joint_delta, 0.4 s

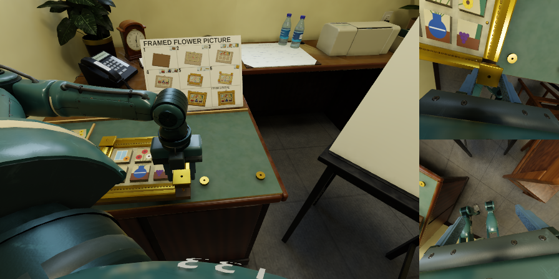R joints 115 50 -93 117 -68 98 -112, 373 -185 1047, 0 0 -100, 0 -100 0, 110. L joints 63 81 -75 134 78 -84 96, 306 303 847, 0 0 -100, 67 -74 0, 47. Torso joints 341. Base. Head 37 43. Camera 95 50 1274, 58 44 -68, 61 -80 0

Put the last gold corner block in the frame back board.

L495501496502493506497490 B500500500 E499500
